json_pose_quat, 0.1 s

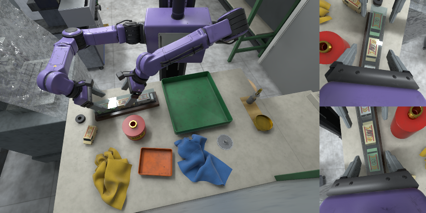R 469 -351 104, -15 48 -86, 96 29 0, 72. L 435 -243 104, 17 -57 -81, -95 -30 0, 88. Base. Camera 822 -58 683, -50 -4 -87, -3 100 -2
{"right": {"position": [0.469, -0.351, 0.104], "rotation": [0.210, -0.574, -0.776, -0.154], "gripper": 0.072}, "left": {"position": [0.435, -0.243, 0.104], "rotation": [0.186, 0.766, -0.562, 0.250], "gripper": 0.088}, "base": [0.000, 0.000, 0.000]}

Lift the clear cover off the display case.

{"right": {"position": [0.468, -0.350, 0.097]}, "left": {"position": [0.436, -0.244, 0.099]}}
